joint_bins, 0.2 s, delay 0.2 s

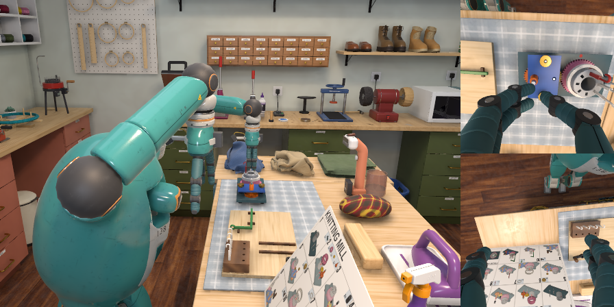R joints 119 88 -58 117 130 -112 -23, 307 -257 1218, 0 0 -100, 0 100 0, 126, tips 0 -75 146, 12 74 147, -12 74 147. L joints 84 103 -64 109 -73 90 120, 393 425 1038, 0 -1 -100, -4 100 -1, 7, tips 0 13 145, 12 -11 147, -12 -12 147. Torso joints 467. Base. Camera 435 -989 1540, -9 95 -30, 100 9 1

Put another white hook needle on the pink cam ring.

130 128 129 128 129 127 129 255 128 128 128 128 128 128 128 128 128 145 112 122 145 127 130 102 14 128 128 128 128 128 128 128 128 128 127 128 128 128
